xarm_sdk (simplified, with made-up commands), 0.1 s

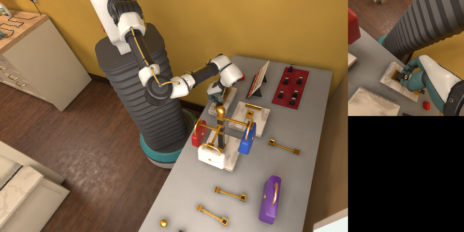R 274 -416 96, 24 -3 -97, -61 77 -18, 11, tips 15 34 124, 24 60 126, 7 61 125, -10 42 56, -22 42 51. Base. Camera -46 -1030 930, 8 61 -79, 91 -36 -19
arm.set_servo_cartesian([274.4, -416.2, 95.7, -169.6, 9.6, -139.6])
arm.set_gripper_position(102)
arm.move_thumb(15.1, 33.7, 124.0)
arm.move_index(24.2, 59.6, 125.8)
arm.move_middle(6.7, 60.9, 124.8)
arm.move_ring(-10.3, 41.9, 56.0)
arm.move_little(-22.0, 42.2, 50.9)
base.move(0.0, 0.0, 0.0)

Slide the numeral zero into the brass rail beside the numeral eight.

arm.set_servo_cartesian([271.9, -413.5, 94.4, -169.8, 10.0, -138.7])
arm.set_gripper_position(0)
arm.move_thumb(16.9, 47.8, 119.7)
arm.move_index(22.8, 51.2, 122.8)
arm.move_middle(6.2, 54.3, 122.1)
arm.move_ring(-10.5, 42.1, 55.9)
arm.move_little(-21.6, 42.2, 50.8)
base.move(-0.2, 0.1, 0.0)
